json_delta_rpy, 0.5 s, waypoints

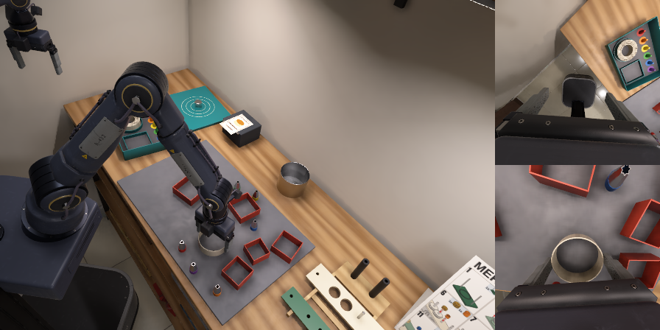R 108 -584 898, 0 -1 -100, -49 -87 0, 97. L 472 57 1154, 0 0 -100, 0 -100 0, 110. Base. Camera -399 -638 1791, 68 -1 -73, 11 -99 12

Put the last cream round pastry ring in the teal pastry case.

{"right": {"position": {"x": 0.2, "y": 0.6, "z": 17.6}, "grip": 0.81}, "left": {"position": {"x": 0.0, "y": 0.1, "z": 0.0}}, "base": {"forward": 0.2, "left": 0.1, "turn_left": 0.0}}
